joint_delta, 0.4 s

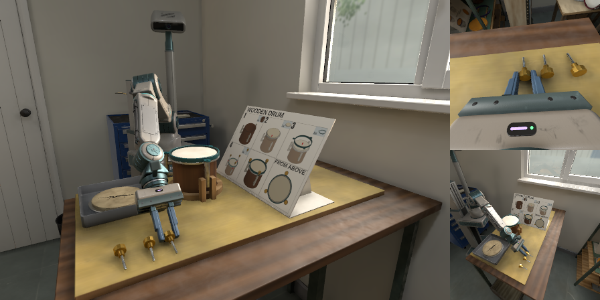R joints 48 56 13 72 53 10 106, 702 -474 894, 72 -27 -64, -36 -93 0, 25. Torso joints 482. Base. Camera 1157 -791 1252, -63 72 -27, 75 66 0

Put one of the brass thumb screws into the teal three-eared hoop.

R484479472503497518519487
